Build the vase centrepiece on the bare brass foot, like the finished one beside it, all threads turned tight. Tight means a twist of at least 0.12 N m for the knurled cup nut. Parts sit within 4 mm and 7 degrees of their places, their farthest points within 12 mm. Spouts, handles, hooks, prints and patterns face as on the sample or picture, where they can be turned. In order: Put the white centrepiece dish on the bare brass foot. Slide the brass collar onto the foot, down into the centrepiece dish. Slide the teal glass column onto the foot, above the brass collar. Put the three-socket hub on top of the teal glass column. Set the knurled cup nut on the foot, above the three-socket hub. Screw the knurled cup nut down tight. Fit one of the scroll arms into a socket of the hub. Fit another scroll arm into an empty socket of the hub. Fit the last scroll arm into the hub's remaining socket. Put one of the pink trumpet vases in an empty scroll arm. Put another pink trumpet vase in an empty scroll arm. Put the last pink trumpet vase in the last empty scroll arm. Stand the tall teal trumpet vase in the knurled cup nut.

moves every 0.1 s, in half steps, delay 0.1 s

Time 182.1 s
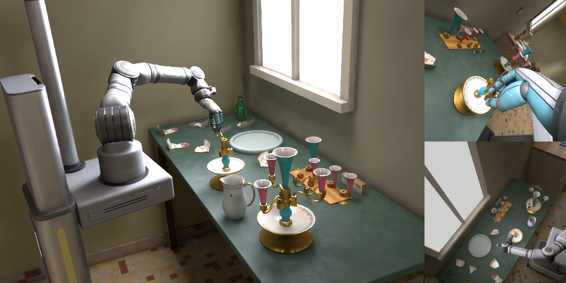C522 R494641629500599487555489417009t512530605i518552606m503550607e422580602

R501510498
R501510498
hold
hold
hold
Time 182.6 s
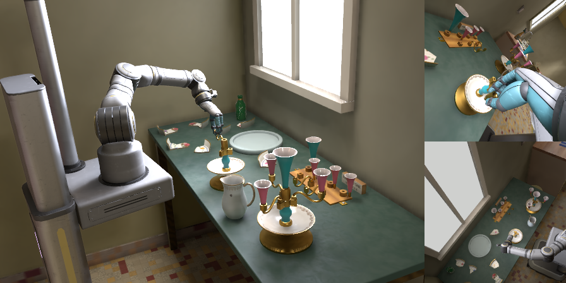C522 R494644629500599487554489417009t512530605i518552606m503550607e423581603

hold
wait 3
R502498497
hold
hold
hold
